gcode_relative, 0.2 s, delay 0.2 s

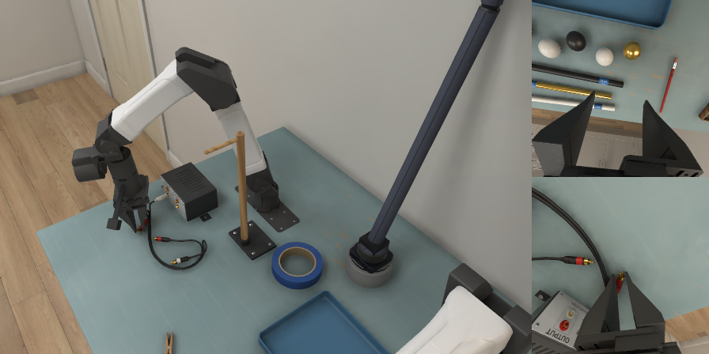R 361 -401 14, -8 1 -100, 88 -47 -7, 17. L 398 292 112, 5 -3 -100, 4 100 -2, 75. Camera 559 381 831, -44 -61 -66, -81 59 0

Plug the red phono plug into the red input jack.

T1 G91 G1 X-1.1 Y-0.2 Z-0.4 A-0.5 B-0.4 C-0.4 S16.8
